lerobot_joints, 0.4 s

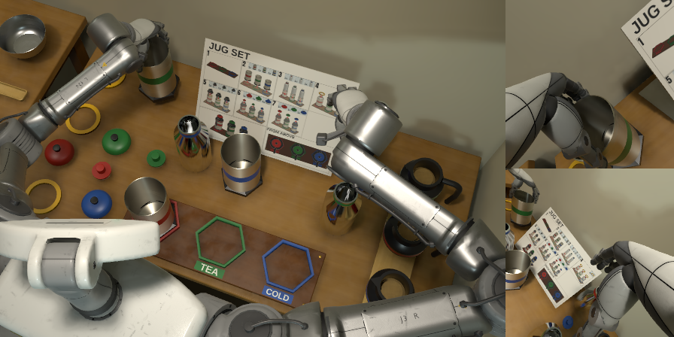R joints 77 77 -73 131 67 -56 51, 592 -199 438, -1 0 -100, 87 49 -1, 104, tips 8 -16 130, 25 118 132, 7 119 132, -11 119 128. L joints 31 41 -24 89 35 -66 25, 731 368 201, 0 0 -100, -100 6 0, 95, tips 9 5 134, 26 -105 136, 7 -108 135, -12 -105 131. Torso joints 854. Base. Camera -18 -285 1528, 38 18 -91, 42 -91 0
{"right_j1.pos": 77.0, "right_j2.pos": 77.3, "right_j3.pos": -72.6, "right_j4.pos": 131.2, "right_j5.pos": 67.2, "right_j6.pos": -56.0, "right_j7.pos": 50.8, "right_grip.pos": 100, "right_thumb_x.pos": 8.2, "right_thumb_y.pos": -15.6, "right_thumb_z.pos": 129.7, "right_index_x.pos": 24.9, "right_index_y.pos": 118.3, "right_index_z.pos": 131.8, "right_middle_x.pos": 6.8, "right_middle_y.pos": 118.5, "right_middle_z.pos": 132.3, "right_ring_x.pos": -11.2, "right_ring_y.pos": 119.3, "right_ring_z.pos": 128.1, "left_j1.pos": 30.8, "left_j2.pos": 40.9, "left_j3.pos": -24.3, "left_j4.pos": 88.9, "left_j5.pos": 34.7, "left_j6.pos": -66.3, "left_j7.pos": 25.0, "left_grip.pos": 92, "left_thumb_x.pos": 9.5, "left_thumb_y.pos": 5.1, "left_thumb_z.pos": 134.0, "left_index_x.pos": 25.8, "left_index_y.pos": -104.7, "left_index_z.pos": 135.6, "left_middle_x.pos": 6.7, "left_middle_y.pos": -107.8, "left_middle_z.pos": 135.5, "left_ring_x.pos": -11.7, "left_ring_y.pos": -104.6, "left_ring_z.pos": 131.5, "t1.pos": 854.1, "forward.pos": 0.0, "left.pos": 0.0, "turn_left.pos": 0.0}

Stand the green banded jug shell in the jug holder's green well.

{"right_j1.pos": 77.0, "right_j2.pos": 77.3, "right_j3.pos": -72.6, "right_j4.pos": 131.2, "right_j5.pos": 67.2, "right_j6.pos": -56.0, "right_j7.pos": 50.8, "right_grip.pos": 100, "right_thumb_x.pos": 7.9, "right_thumb_y.pos": -16.1, "right_thumb_z.pos": 129.4, "right_index_x.pos": 24.8, "right_index_y.pos": 118.1, "right_index_z.pos": 131.9, "right_middle_x.pos": 6.7, "right_middle_y.pos": 118.2, "right_middle_z.pos": 132.5, "right_ring_x.pos": -11.1, "right_ring_y.pos": 118.6, "right_ring_z.pos": 128.6, "left_j1.pos": 31.7, "left_j2.pos": 46.8, "left_j3.pos": -21.7, "left_j4.pos": 106.1, "left_j5.pos": 44.8, "left_j6.pos": -76.9, "left_j7.pos": 22.0, "left_grip.pos": 77, "left_thumb_x.pos": 11.6, "left_thumb_y.pos": -50.5, "left_thumb_z.pos": 131.0, "left_index_x.pos": 22.8, "left_index_y.pos": -71.8, "left_index_z.pos": 135.1, "left_middle_x.pos": 6.7, "left_middle_y.pos": -88.3, "left_middle_z.pos": 134.7, "left_ring_x.pos": -11.3, "left_ring_y.pos": -96.7, "left_ring_z.pos": 132.2, "t1.pos": 854.2, "forward.pos": -0.1, "left.pos": 0.1, "turn_left.pos": 0.0}
